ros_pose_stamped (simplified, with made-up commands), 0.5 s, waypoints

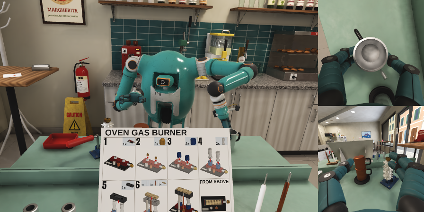R 459 -135 209, 98 10 14, 10 -99 -1, 82, tips 0 -50 145, 12 49 147, -12 49 146. L 497 364 98, 3 39 -92, 100 -5 1, 59, tips 0 38 145, 12 -38 147, -12 -37 146. Base. Camera 1465 152 570, -93 -13 -35, -15 99 4
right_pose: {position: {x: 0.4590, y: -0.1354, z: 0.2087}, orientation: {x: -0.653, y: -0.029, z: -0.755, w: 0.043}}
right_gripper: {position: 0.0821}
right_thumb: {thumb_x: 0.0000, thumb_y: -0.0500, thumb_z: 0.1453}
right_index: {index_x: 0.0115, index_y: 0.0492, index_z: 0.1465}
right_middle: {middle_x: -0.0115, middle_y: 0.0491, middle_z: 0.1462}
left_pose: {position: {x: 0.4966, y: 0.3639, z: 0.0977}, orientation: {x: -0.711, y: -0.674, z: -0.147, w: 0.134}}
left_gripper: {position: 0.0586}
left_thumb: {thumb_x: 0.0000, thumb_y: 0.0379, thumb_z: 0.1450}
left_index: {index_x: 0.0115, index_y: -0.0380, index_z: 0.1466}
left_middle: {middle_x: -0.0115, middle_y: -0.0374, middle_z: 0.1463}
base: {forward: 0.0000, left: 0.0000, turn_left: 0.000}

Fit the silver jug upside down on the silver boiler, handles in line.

right_pose: {position: {x: 0.4767, y: -0.1136, z: 0.2454}, orientation: {x: -0.609, y: -0.100, z: -0.762, w: 0.197}}
right_gripper: {position: 0.0818}
right_thumb: {thumb_x: 0.0000, thumb_y: -0.0501, thumb_z: 0.1454}
right_index: {index_x: 0.0115, index_y: 0.0488, index_z: 0.1465}
right_middle: {middle_x: -0.0115, middle_y: 0.0487, middle_z: 0.1462}
left_pose: {position: {x: 0.5114, y: 0.3096, z: 0.1544}, orientation: {x: -0.779, y: -0.622, z: -0.071, w: 0.003}}
left_gripper: {position: 0.0438}
left_thumb: {thumb_x: 0.0000, thumb_y: 0.0195, thumb_z: 0.1412}
left_index: {index_x: 0.0115, index_y: -0.0233, index_z: 0.1440}
left_middle: {middle_x: -0.0115, middle_y: -0.0228, middle_z: 0.1435}
base: {forward: 0.0005, left: 0.0005, turn_left: 0.000}
